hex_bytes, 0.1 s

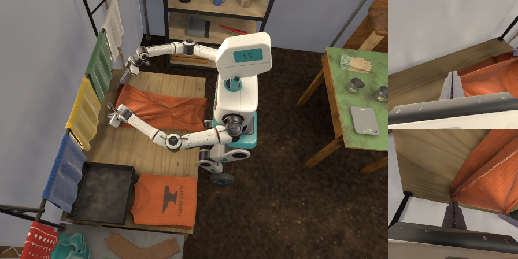R -397 1402 1059, -59 77 -26, 25 -13 -96, 2. L -438 1410 795, -55 74 38, 42 -16 90, 3. Base. Camera 2304, 5 89 45, 100 -6 0

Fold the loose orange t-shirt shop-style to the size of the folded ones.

82D7C37E67D7806823FFE7E57A67E57A77EB7E0FFF800800800
